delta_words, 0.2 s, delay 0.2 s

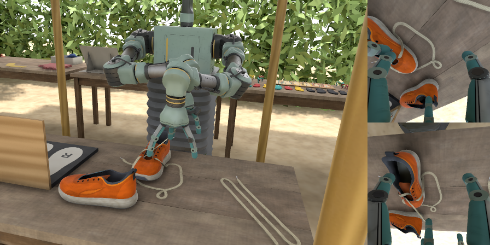R -3 391 1076, -9 99 -7, 70 1 -71, 142, tips 0 -82 147, 71 41 147, -70 41 147. L -21 390 903, -4 100 9, 91 7 -42, 142, tips 0 81 147, 69 -41 147, -71 -41 147. Base. Camera 535, 1 32 95, 100 -5 0

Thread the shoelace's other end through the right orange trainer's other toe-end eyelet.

R right 59 up 15 near 17 tipnear 1 ccw 2 tipright 2t500499500i500500500m485509491 L right 65 up 15 near 12 ccw 1 tipright 2i520495490m500500500 B500500500
